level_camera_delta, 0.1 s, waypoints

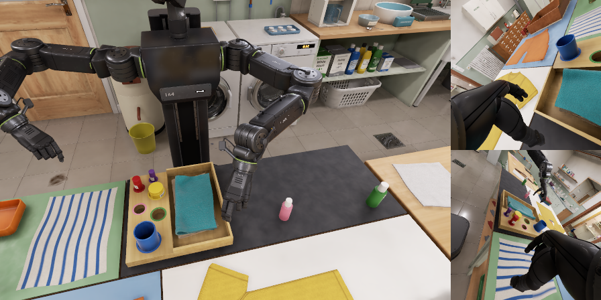R -520 543 538, 0 100 0, 93 0 -37, 33, tips 13 8 104, 13 70 105, 6 37 62, -8 34 55, -18 33 50. L 27 587 396, 0 100 0, 35 0 94, 70, tips 12 2 104, 20 -81 106, 6 -80 105, -8 -34 55, -18 -33 50. Base. Camera 715, 1 69 73, 100 -2 0

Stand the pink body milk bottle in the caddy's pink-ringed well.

R500500500500499500499t500499500i500501500m500500500l500500500 L591501523501495500501t500500500i501500500m500500500l500500501 B500500500
